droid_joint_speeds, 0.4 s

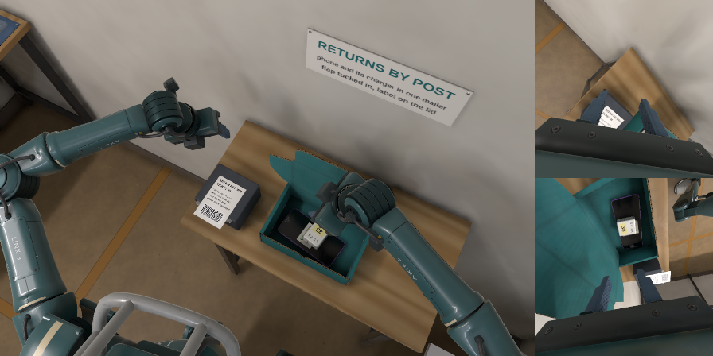R joints 125 41 -109 102 -62 64 -19, 476 -97 216, 20 37 -91, -96 27 -10, 45. L joints 114 44 -102 94 -82 73 -103, 552 189 187, 35 -15 -93, 41 -86 30, 56. Torso joints 309. Base. Camera 166 -141 1055, 35 19 -92, 38 -93 -4

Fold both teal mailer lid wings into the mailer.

[-0.15, -0.07, 0.36, -0.72, 0.50, 0.33, -0.67, 0.66, -0.05, -0.03, -0.07, 0.23, -0.37, -0.46, 0.89, 0.64, 0.001, 0.000, 0.000, 0.000]
